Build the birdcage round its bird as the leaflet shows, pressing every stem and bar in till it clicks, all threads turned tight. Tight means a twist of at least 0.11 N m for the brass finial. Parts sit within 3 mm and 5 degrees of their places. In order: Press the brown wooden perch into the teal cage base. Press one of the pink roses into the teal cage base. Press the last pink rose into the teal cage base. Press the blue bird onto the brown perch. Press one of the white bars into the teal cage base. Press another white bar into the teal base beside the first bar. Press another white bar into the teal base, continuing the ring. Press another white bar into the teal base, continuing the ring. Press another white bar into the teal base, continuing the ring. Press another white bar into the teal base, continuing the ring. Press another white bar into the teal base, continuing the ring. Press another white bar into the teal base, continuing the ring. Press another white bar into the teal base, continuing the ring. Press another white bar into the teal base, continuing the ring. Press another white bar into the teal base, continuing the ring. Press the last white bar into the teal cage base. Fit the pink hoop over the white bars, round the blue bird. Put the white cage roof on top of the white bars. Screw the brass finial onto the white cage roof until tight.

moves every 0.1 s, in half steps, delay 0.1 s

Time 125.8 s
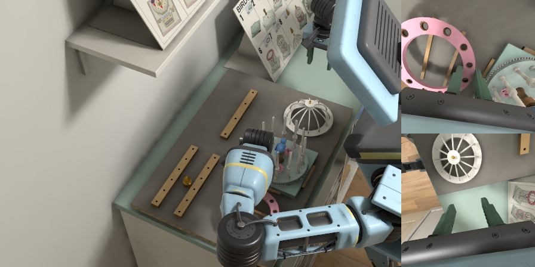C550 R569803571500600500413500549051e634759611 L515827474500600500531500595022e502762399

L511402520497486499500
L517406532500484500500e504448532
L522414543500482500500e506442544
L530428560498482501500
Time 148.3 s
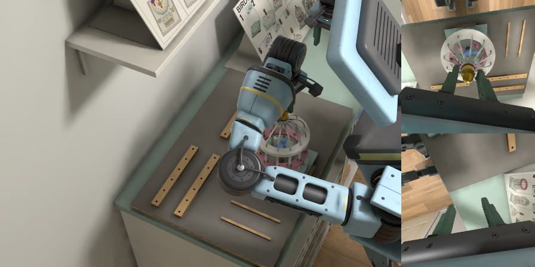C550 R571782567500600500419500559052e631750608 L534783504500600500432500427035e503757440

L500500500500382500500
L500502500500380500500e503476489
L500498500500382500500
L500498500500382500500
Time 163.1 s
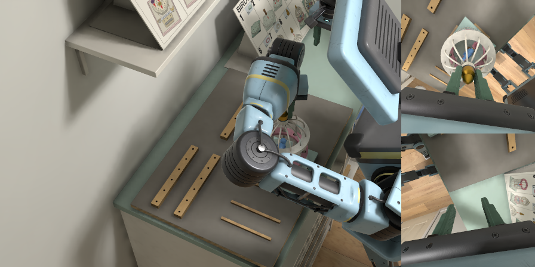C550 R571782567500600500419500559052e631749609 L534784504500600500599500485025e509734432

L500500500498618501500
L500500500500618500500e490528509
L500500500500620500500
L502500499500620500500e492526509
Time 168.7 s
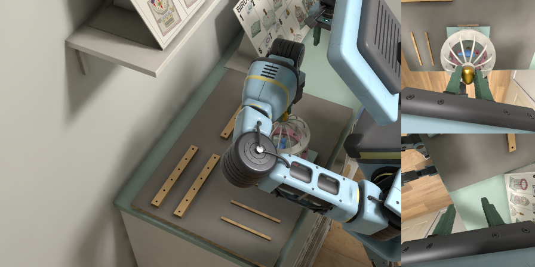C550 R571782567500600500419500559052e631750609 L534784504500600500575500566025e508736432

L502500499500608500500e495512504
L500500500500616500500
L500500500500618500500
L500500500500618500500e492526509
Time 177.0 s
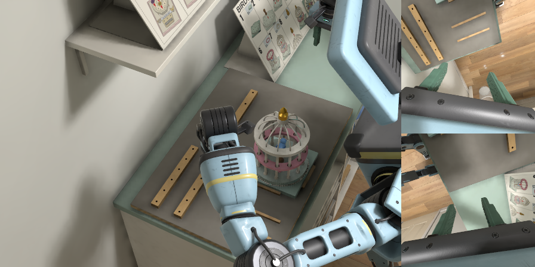C550 R571782567500600500419500559052e632750609 L492779445500600500546500411079e513750378

L482504478e508500487
hold
hold
L500500500
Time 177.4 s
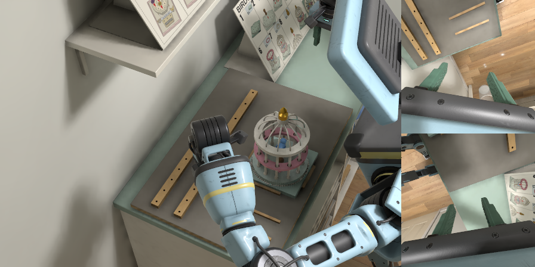C550 R571782567500600500419500559052e632749609 L489780441500600500546500411079e515752374

hold
hold
hold
hold
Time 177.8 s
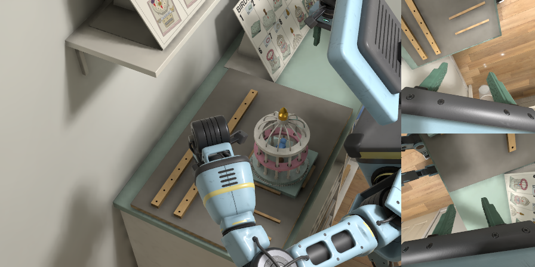C550 R571782567500600500419500559052e631749609 L489780441500600500546500411079e515752374

hold
hold
hold
hold
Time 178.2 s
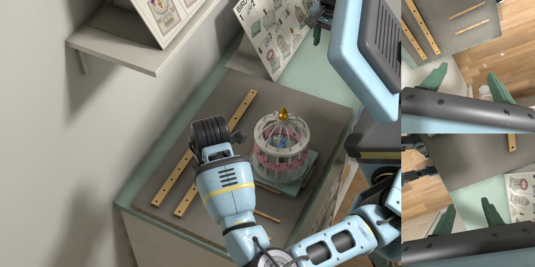C550 R571782567500600500419500559052e631749609 L489780441500600500546500411079e515752374

done
